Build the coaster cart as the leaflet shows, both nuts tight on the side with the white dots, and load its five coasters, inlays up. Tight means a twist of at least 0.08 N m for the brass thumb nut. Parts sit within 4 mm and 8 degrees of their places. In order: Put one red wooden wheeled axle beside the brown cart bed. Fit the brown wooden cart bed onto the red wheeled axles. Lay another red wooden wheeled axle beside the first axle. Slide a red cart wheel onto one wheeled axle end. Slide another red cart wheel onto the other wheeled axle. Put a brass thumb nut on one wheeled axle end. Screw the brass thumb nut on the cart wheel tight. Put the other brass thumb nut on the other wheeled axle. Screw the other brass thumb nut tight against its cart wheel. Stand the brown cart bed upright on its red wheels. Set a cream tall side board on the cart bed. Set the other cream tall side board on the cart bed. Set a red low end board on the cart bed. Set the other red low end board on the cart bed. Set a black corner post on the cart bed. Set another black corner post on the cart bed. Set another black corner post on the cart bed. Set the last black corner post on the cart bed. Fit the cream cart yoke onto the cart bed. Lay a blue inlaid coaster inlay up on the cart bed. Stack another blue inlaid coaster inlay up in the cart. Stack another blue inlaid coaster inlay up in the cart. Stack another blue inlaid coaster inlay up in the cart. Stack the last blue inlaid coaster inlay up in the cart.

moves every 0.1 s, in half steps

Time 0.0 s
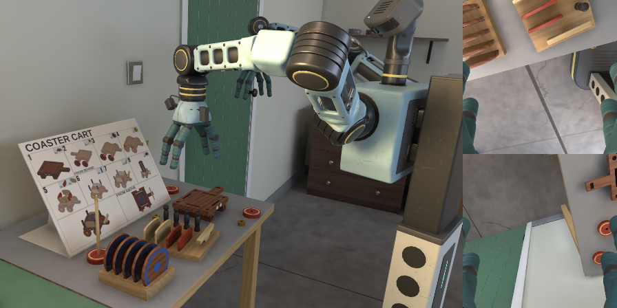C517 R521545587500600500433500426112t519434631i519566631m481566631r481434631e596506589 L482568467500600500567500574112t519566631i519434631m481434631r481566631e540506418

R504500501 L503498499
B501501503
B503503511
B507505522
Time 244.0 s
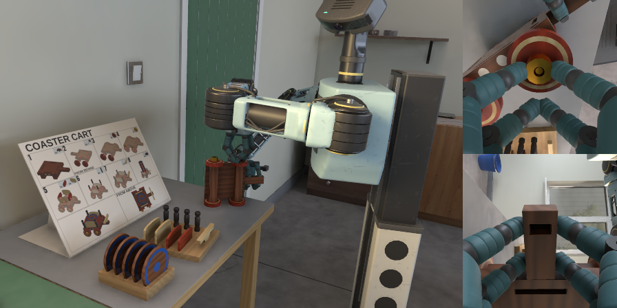C517 R525615562523500403500400500019t518483630i519518630m481518630r481483630e562557625 L510592548500600501591501459015t520515630i519484630m481495630r481504630e500539472

L492506504498564499500
L492506504498556499500
L496506502499538502500
hold
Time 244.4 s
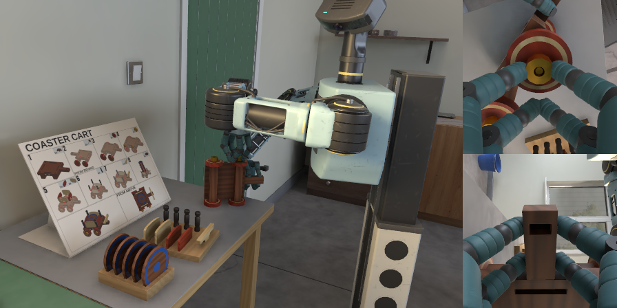C517 R525615562523500403500400500019t518483630i519518630m481518630r481483630e562557625 L508592549501600501573500432015t520515630i519484630m481495630r481504630e500539473

hold
hold
L501506498500510500500
Rt501526486i500460474m500462476 L500506500500520500500t498473486i501540473
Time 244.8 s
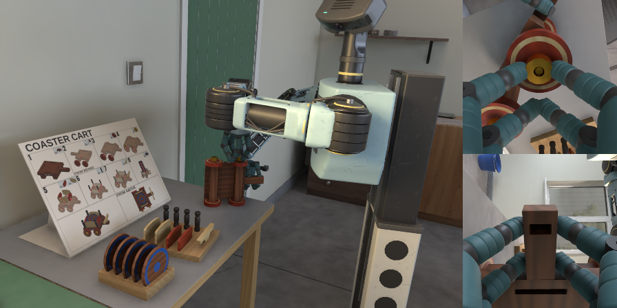C517 R525615562523500403500400500019t518483630i519518630m481518630r481483630e562557625 L508592549500600501571501430015t520515630i519484630m481495630r481504630e500539473

L496506502498532499500i501540473
L496506502497538501500i501540473
L499506502499530502500i502540473
L500506500i502540473
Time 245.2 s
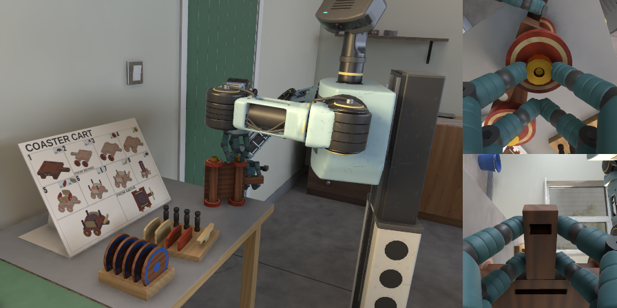C517 R525615562523500403500400500019t519483630i519518630m481518630r481483630e562557625 L508592550501600500556500417015t519515630i519484630m481495630r481504630e501539474

Li502540473
Li502540473
Li502540473
Li502540473
L500508500499508502500i502540473
L497510501499518502500i502540473
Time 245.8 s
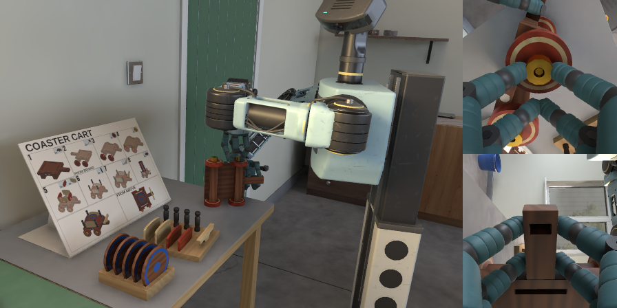C517 R525615562523500403500400500019t519483630i519518630m481518630r481483630e562557625 L508592550500600501553500416015t519515630i519484630m481495630r481504630e501539474

L498510503499536502500i502540473
L496510507499550502500i502540473
L497508505499544502500i502540473
Li502540473
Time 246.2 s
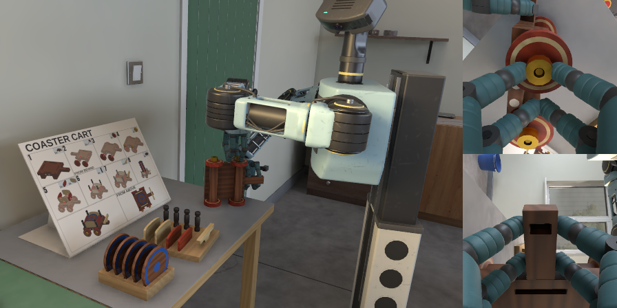C517 R525615562523500403500400500019t519483630i519518630m481518630r481483630e562557625 L507592551500600501533500405015t519515630i519484630m481495630r481504630e501539475

L500508500i502540473
Li502540473
Li502540473
Li502540473
L501502498i502540473
L503498499t500479490i502532481m500529479r500471478
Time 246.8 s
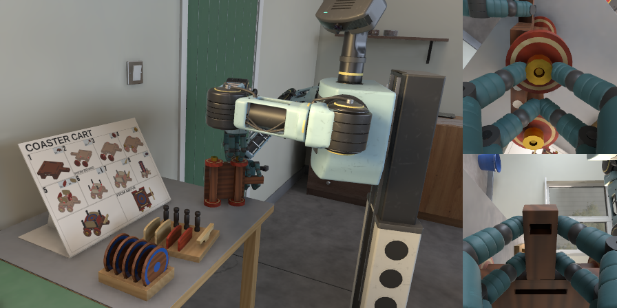C517 R525615562523500403500400500019t519483630i519518630m481518630r481483630e562557625 L507592551500600501529500404015t519515630i519484630m481495630r481504630e501539475

L503496499t500493497i501512495m500511494r500489494
R504494498 L504494498t500501500i500499500m500499500r500501500
R504478498 L504492498t500503500i500497500m500497500r500503500
R502458497 L504488498t499500500i500499500m500499500r500501500
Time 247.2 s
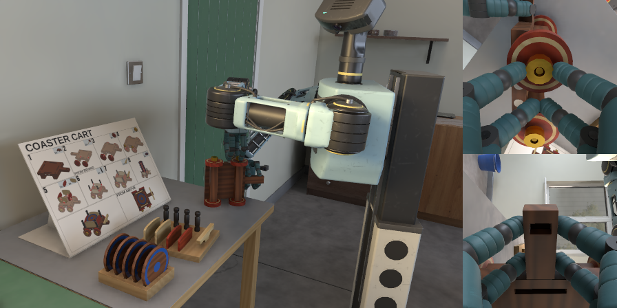C517 R525614562523500403500400500019t519483630i519518630m481518630r481483630e562557626 L507592552500600500529500404020t519518630i519481630m481493630r481507631e501539475

R502446497500498500500 L504470498t500501500i500498500m500498500r500502500
R502444497499494502500e510474507 L503454492t500509500i500490500m500486500r500514500
R506454494498482503500t499526487i500460473m500466479 L497452472500498500500t500512501i500487501m500484500r500517500
R513462494498468503500 L489462447500494500500t500513501i500486501m500486500
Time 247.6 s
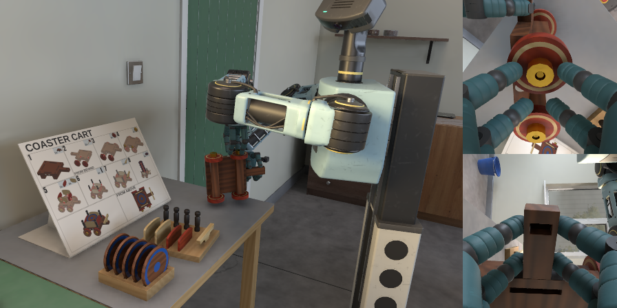C517 R526606562526500404499400499019t519483630i519518630m481516630r481480630e565552627 L507585551500600500529500404033t519524630i519475630m481483631r481517631e501535474

R520474492498456503500 L481478413500486500500t500509501i500490501r500508500
R524478492498452503500 L475486390500480500500t500498500i500501500
R527482492498452503500 L472494376500478500500t500494500i500506500
R530484491498452503500 L473500371498478499500i500507500m500499500
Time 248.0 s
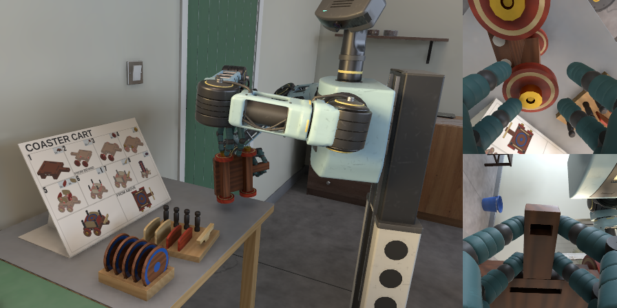C517 R530602561551500414499400499019t519483630i519518630m481516630r481481630e558552625 L503582534499600501538501408042t518528631i519470631m481475631r481524631e496534457

R530482491498452503500 L474504370498478499500
R530480491498452503500 L472506369498476499500i500505500
R527478489496452502500e453496473 L472508369498476499500
R526478486496452502500e448490470 L472508369498476499500i500501500
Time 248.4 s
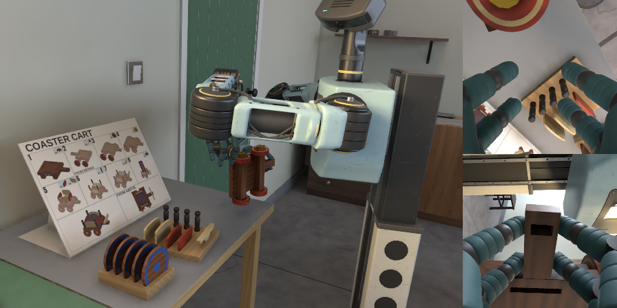C517 R535599561573500432499400499019t519484630i519519630m481516630r481480630e550552621 L498583512500600502550502414034t518525631i519475631m481475631r481525631e496536435

R524476485499452502500e449492468 L472510369497478498500
R521476483502454501500e452488468 L471510370497478498500
R517474482511456502500e458488470 L471512370498478499500
R514476483518460505500e461480472 L471512370497476501500
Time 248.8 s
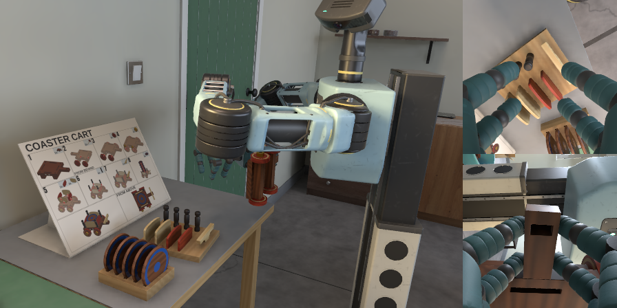C517 R539596559589501455499400496019t519484630i519519630m481516630r481480630e542549616 L493585490500600501561501421034t518525631i519475631m481475631r481525631e503538414

R509476482523462508500e459478468 L472514369497476501500
R504476483525464509500e458472465 L474514370497476501500
R498474482525464509500 L473516371498478499500
R495476482525464509500 L472518373498476499500
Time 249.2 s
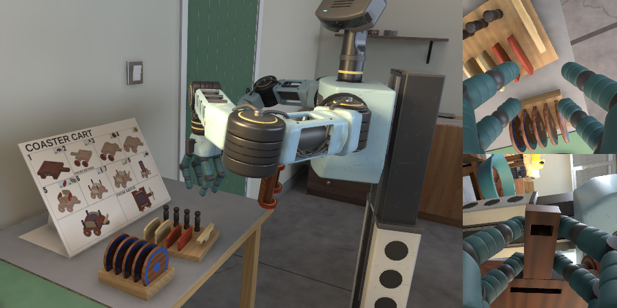C517 R540593557596510474505402482019t519484630i519519630m481516630r481480631e536544611 L488587471500600501570501429034t518525631i519475631m481475631r481525631e516540397

R491478482526464512500 L472520376498476499500
R488478482524464514500 L473522381497476501500
R486480481523464516500 L479524402497482501500
R485480483522464517500e462464441 L485524425497486501500
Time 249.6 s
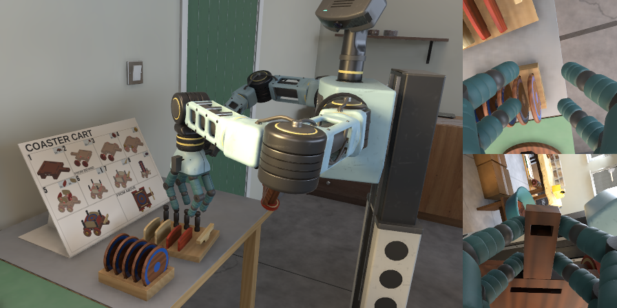C517 R537589554598520501519408467019t519484630i519519630m481516630r481481630e529539602 L483592448500600501580500440034t518525631i519475631m481475631r481525631e530541387

R482482483521464519500e464456435 L493518457
R481482485518464519500e464446423
R481484485517464518500t499525488i501459473m501465479r501543471e472444423
R481484485517464521500e477444420
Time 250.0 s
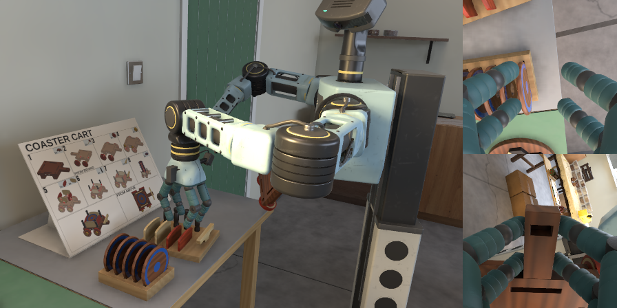C517 R534586551592529526538416461019t519484630i519519630m481516630r481481630e523531590 L481594442501600500582500443034t518525631i519475631m481475631r481525631e533541385

R478484486516464523500e483450424
R478484486515464524500i501459472m501465478r501543469e488456427
R478486486515464524500e493460431
R478488486514466526500e497464436
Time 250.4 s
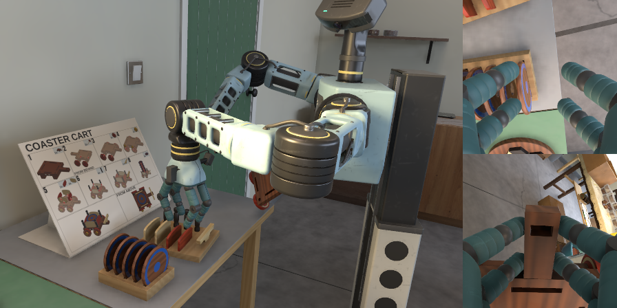C517 R529584549579537548557427463019t518484630i519519630m481516630r481481630e520522577 L481594442500600500582500443034t518525631i519475631m481475631r481525631e533541385

R477488487511466527500
R477488487510464528500
R477488487508464527500i501459473r501542471e509460439
R477488487508464527500i501459473r501543470e516454436
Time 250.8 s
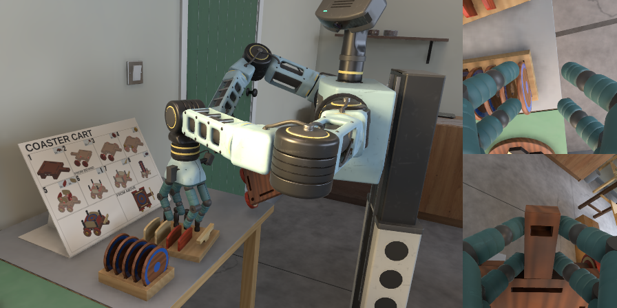C517 R525583547563544565573439470019t518484630i519519630m481516630r481481630e521516567 L481594442500600500582500443034t518525631i519475631m481475631r481525631e533541385

R476490489506464528500
R478490490504464529500
R478490490502464530500
R478490490502464530500
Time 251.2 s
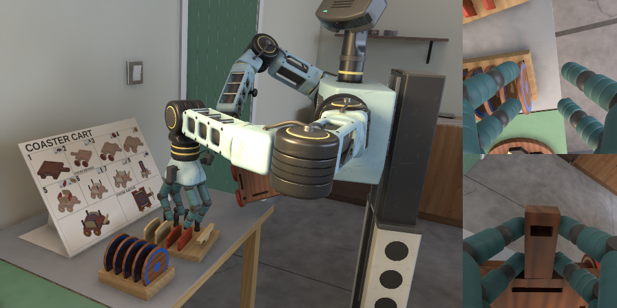C517 R519582545536550579589456487019t518484630i519519630m481516630r481481630e524509559 L481594442500600500582500443034t518525631i519475631m481475631r481525631e533542385

R476492489502464530500
R476492489499464531500
R478492490497464529500
R477492492494464530500
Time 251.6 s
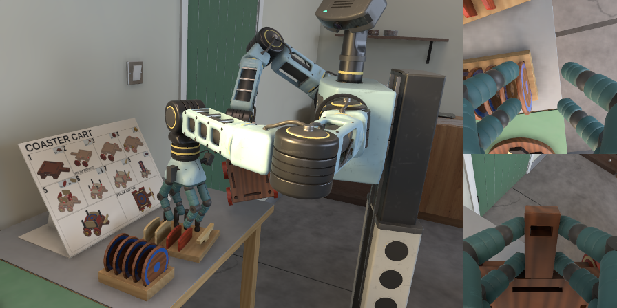C517 R514581543508553584596474507019t518484630i519519630m481517630r481481630e527504555 L481594442500600500582500443034t518525631i519475631m481475631r481525631e533542385

R477492492494464530500
R477494492493464529500
R475494491492462526500
R472494491491460521500
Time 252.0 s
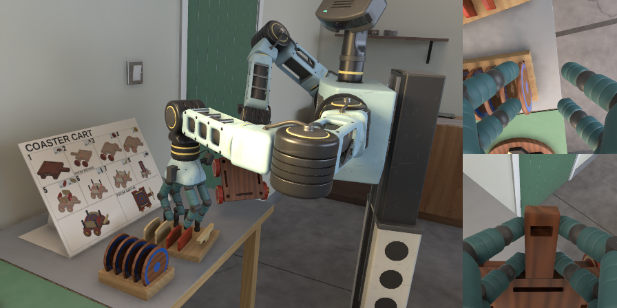C517 R509580542480555581595492529019t518484630i519519630m481517631r481482630e531500553 L481594442500600500582500443034t518525631i519475631m481475631r481525631e533542385

R469494492493458514500
R471494493493458510500
R480496494497470505500i500459472m501463477r500541471
R492496497
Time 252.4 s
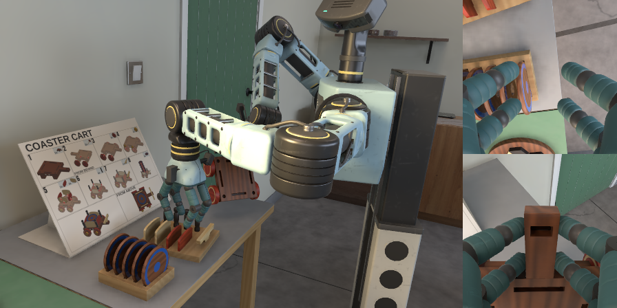C517 R503580540459555573587499549019t518484630i519519630m481517631r481482630e533496555 L481594442500600500582500443034t518525631i519475631m481475631r481525631e533542385

hold
R503498499498498499500
hold
hold
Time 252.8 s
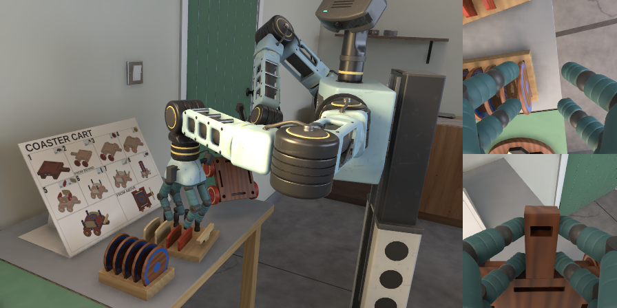C517 R502580540456555571585500553019t518484630i519519630m481517631r481482630e533496555 L481594442500600500582500443034t518525631i519475631m481475631r481525631e533542385

R503496502
hold
L502498504
L504496505
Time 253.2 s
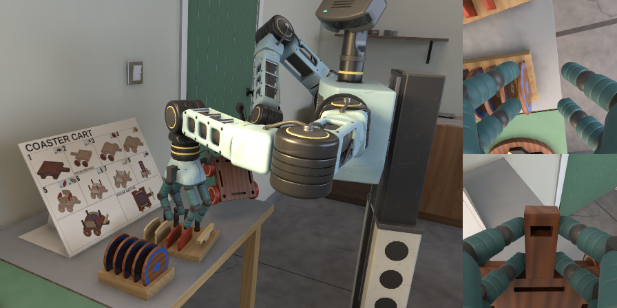C517 R502580540456555571585500553019t518484630i519519630m481517631r481482630e533496555 L481594442500600500582500443034t518525631i519475631m481475631r481525631e533542385

hold
hold
hold
R491498499498484499500
R477498494498468499500
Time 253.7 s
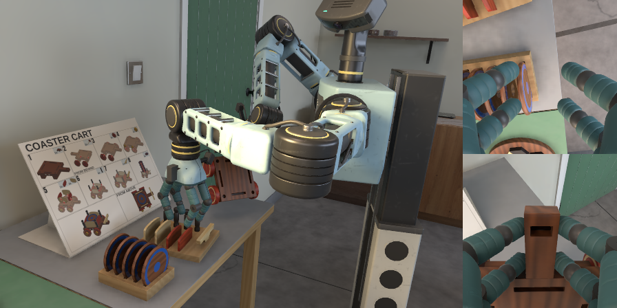C517 R502580540455555570584500555019t518484630i519519630m481517631r481482630e534496555 L482594442500600500582500443034t518525631i519475631m481475631r481525631e532542385

R468498493500456500500
R467498492500454500500
R467498492500452500500
R466500494498452499500
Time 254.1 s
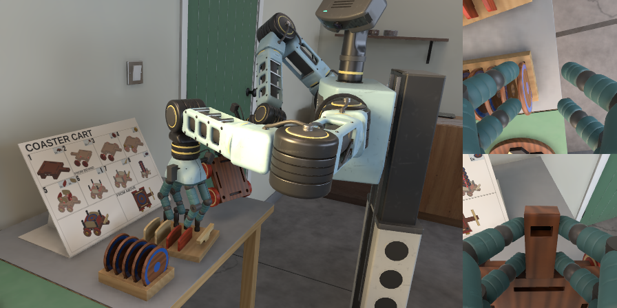C517 R495580538438555556567499575019t518484630i519519630m481518631r481482630e535494559 L482594442500600500582500443034t518525631i519475631m481475631r481525631e532542385

R466502494497452501500e513484531
R467502495497452501500
R467504495498452499500
R469508496498456499500
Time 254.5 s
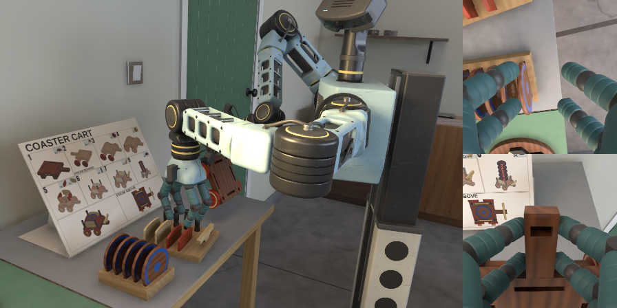C517 R488581536425555536543500590019t518484630i519519630m481518631r481482630e537492564 L482594442500600500582500443034t518525631i519475631m481475631r481525631e532541385

R469520496500468500500
R470528494500480500500
R482522495
R492510497t501524488m500462476
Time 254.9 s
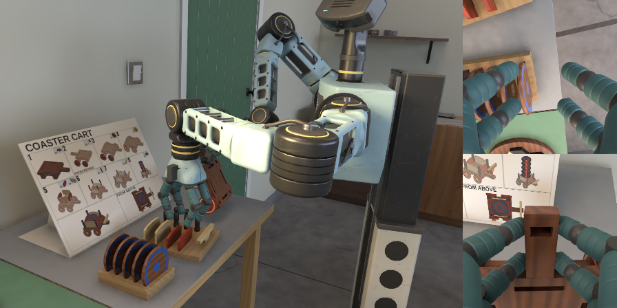C517 R483585535420555524529500596019t518484630i519519630m481518631r481482630e535494566 L482594442500600500582500443034t518525631i519475631m481475631r481525631e532541385

L503498502
hold
hold
hold
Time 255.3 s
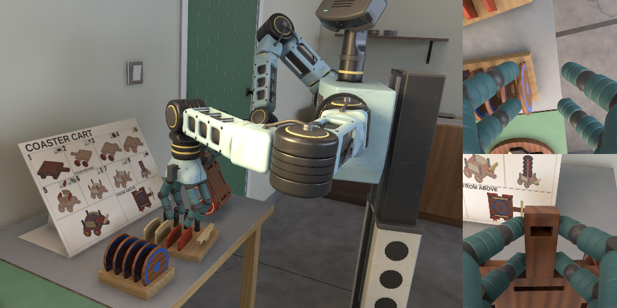C517 R483586535420555524529500596019t518484630i519519630m481518631r481482630e535494566 L482594443500600500582500443034t518525631i519475631m481475631r481525631e532541385

R502498501
hold
R502498504
hold
hold
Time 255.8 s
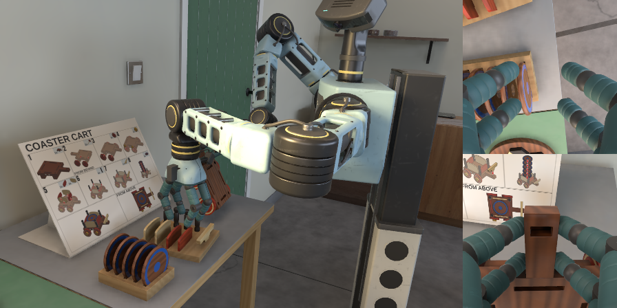C517 R482586535420555524529500596019t518484630i519519630m481518631r481482630e535494566 L482594443500600500582500443034t518525631i519475631m481475631r481525631e532541385

hold
hold
R506516502
R506534502499500497500
R502542504499500494500
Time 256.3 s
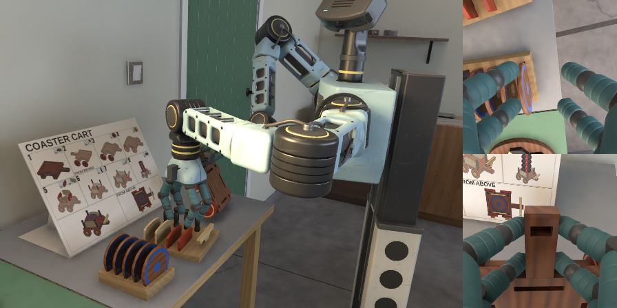C517 R483588535420555524529500596019t518484630i519519630m481518631r481482630e533496565 L482594442500600500582500443034t518525631i519475631m481475631r481525631e532541385

R494538506498500489500e484520499
R483530508493500481500e493512517
R473528511491500470500
R467528514488500463500e494518556
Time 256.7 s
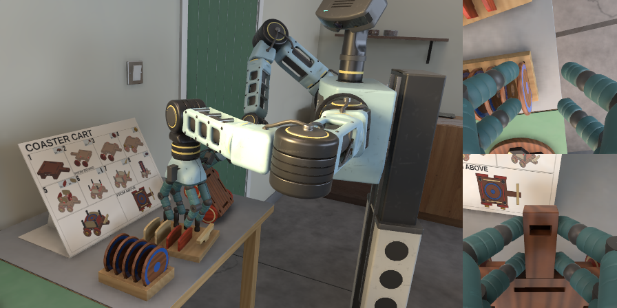C517 R479595536428565523529499596019t518483630i519518630m481517631r481482630e531498567 L482594442500600500582500443034t518525631i519475631m481475631r481525631e532541385

R463530516486500460500e489532570
R463534516486500460500e483546573
R461534515485500461500e482556570
R464536514485500461500e481564562
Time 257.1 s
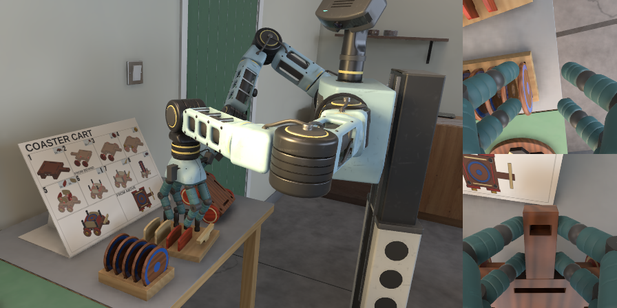C517 R472602538447583518529499596019t519483630i519518630m481518631r481482630e529505579 L482594443500600500582500443034t518525631i519475631m481475631r481525631e532541385

R466538511485498461500e479572553
R469540511485498461500e478578543
R471542512485500461500e478582533
R475544512487500462500e477580516
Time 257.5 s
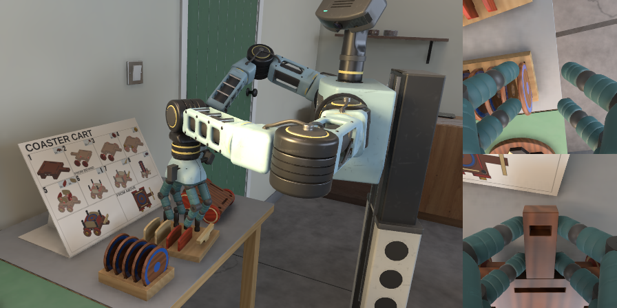C517 R467610540469595510529499596019t519483630i519518630m481518631r481483630e525518587 L482594443500600500582500443034t518525631i519475631m481475631r481525631e532541385

R478546512487500462500
R483546508487500462500
R485544504487500465500
R489536505490500472500
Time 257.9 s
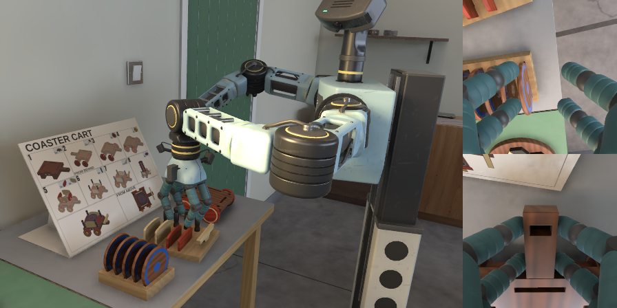C517 R464617541490599504529499596019t519483630i519518630m481518631r481483630e521530586 L482594442500600500582500443034t518525631i519475631m481475631r481525631e533541385

R492528504492500480500
R498514503495500489500
R502506501
hold
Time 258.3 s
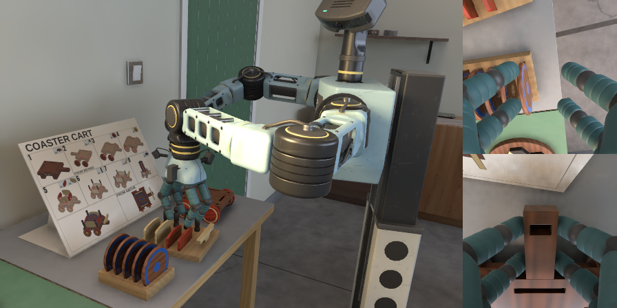C517 R463621541500600501529499596019t519483630i519518630m481518631r481483630e520536584 L482594442500600500582500443034t518525631i519475631m481475631r481525631e533541385

hold
hold
R502500501t500513495i500477489m500478490r500523489
Rt500501500i500500499m500500501r500499500
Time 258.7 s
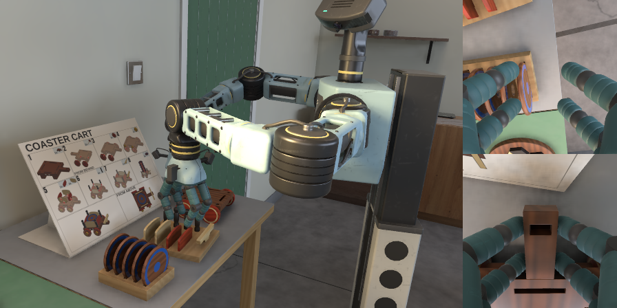C517 R463621541500600501529499596020t519483630i519519630m481518631r481482630e520536584 L482594442500600500582500443034t518525631i519475631m481475631r481525631e532541385

Rt500498500i500502500m500502500r500498500
Rt500496500i500504500m500504500r500496500
Rt500489500i500510500m500511499r500490500
Rt500487500i500511500m500513499r500488500
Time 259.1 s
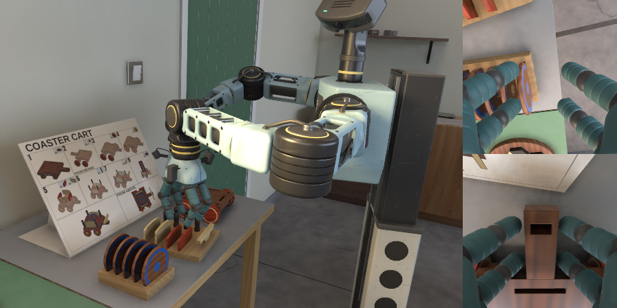C517 R463621541499600501529500596035t519475630i519526631m481525631r481475630e520536584 L482594442500600500582500443034t518525631i519475631m481475631r481525631e532541385

Rt500491501i500508501m500509500r500491501
Rm500503500
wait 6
R503498502
hold
hold
hold
R503474502
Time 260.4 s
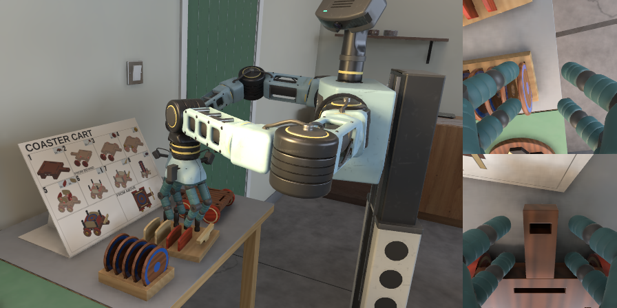C517 R463621541499600501529500596047t519468631i519532631m481531631r481469631e520535584 L482594442500600500582500443034t518525631i519475631m481475631r481525631e532541385

R503448502
R504422505
R503414509
R500418514500502500500
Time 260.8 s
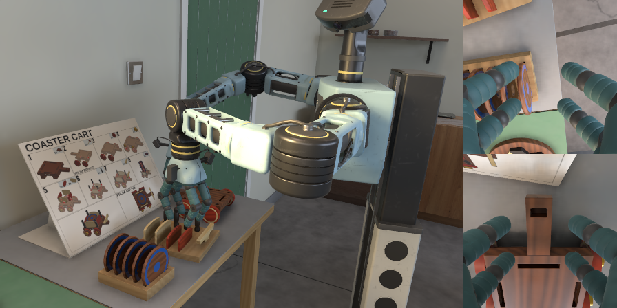C517 R464610542499600501529500596047t519468631i519532631m481531631r481469631e521530586 L482594442500600500582500443034t518525631i519475631m481475631r481525631e532541385

R498430518
R498454513
hold
R502492504
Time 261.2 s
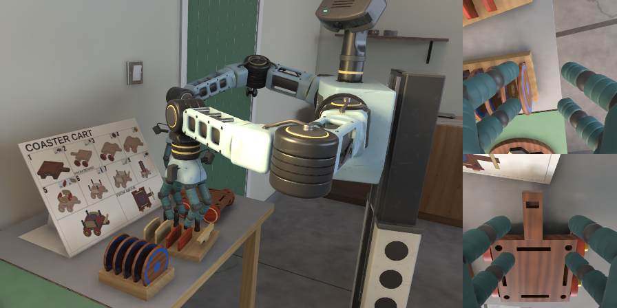C517 R463601544499600501530500596047t519468631i519532631m481531631r481469631e523526588 L482594443500600500582500443034t518525631i519475631m481475631r481525631e532541385

hold
hold
B499499499
B495491492
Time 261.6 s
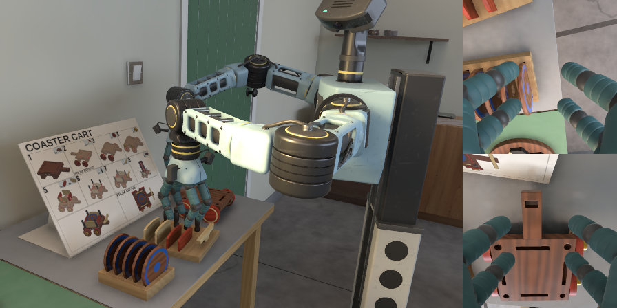C517 R463601544499600501530499595047t519468631i519532631m481531631r481469631e523526588 L482594443500600500582500443034t518525631i519475631m481475631r481525631e533541386

B489479481
B483469472
L508492513499500502500 B482468470
L506496506 B486476477
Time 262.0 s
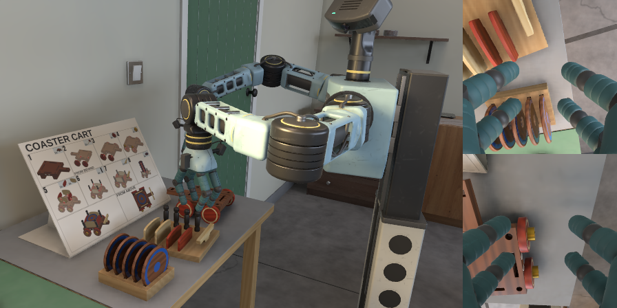C517 R477601567499600500537500593047t519468631i519532631m481531631r481469631e538526603 L487593464500600500577500437034t518525631i519475631m481475631r481525631e532541400

hold
hold
hold
hold
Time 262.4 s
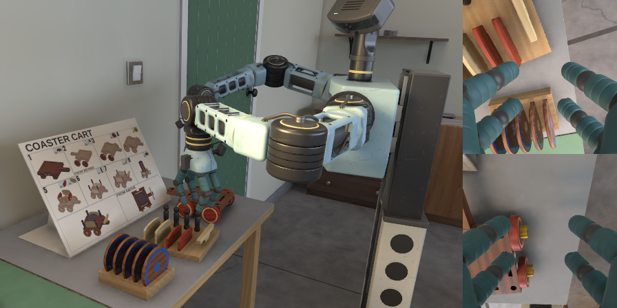C517 R477601565499600501538499593047t519468631i519532631m481531631r481469631e541526605 L486595463501600501577500436034t518525631i519475631m481475631r481525631e533542403

hold
hold
hold
hold
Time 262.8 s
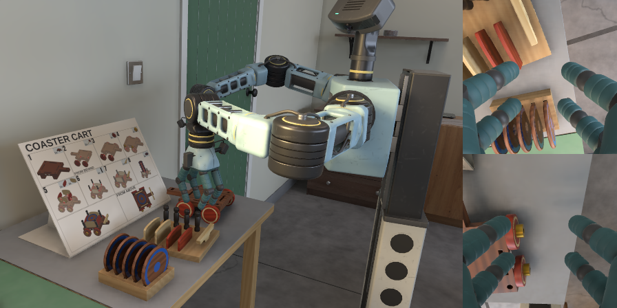C517 R478601567499600501538500593047t519468631i519532631m481531631r481469631e541526606 L487594465500600500577500436034t518525631i519475631m481475631r481525631e533541403

R502482516500502500500 L481494507500494500500r500501500
R506466538500506500500 L462490521500488500500r500499500
R512456573500510500500 L437500537500478500500t500495499i500508498m500508499r500492498
R513462595500514500500 L420520545499472502500t500495500i500505500m500504500r500496500
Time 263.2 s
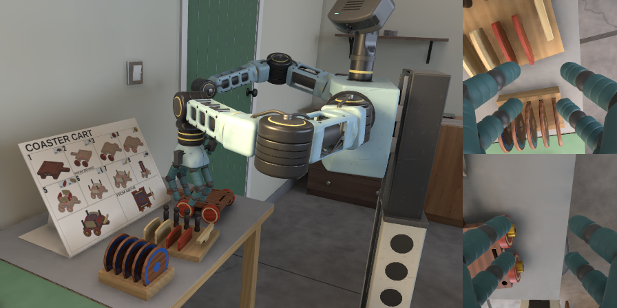C517 R478595574499600501541500591047t519468631i519532631m481531631r481469631e544524609 L479594468501600500582500443029t518523631i519478630m481478630r481521630e528542406

R513470610500516500500 L407540549499468502500m500504500r500496500
R516478614500516500500 L405550549499466502500t500496501i500503501m500503501r500497501
R517486612500514500500 L408556547501466503500t500496501i500504501m500503501
R516494606501514498500 L419558542501468503500t500495500i500505500m500504500r500496500
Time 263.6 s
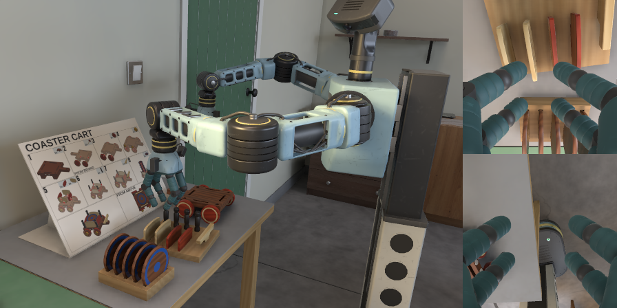C517 R480592594498600500550501587047t519468631i519532631m481531631r481469631e551523619 L463602476501600500592499460019t518518632i519482631m481482631r481518631e516545418

R513508588501512498500 L437558533501472503500t500498499i500502499m500502499r500498499
R510516564501510498500 L457550522501480503500t500492497i500512496m500512496r500488496
R507516536 L476534511499488504500t500498500i500502500m500503500r500498500
Lt500494498i500509497m500508497r500492497
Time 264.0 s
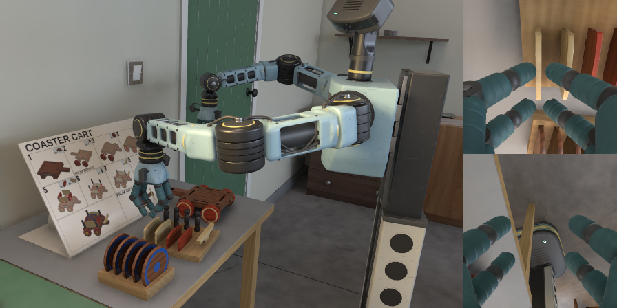C517 R482594604499600501554500584047t519468631i519532631m481531631r481469631e555525624 L455610480501600500596499471007t518513630i519489630m481488630r481512629e510548427

Lt500502501i500497502m500497502r500504502
L503500499t500502501r500503502
Li500495502
hold
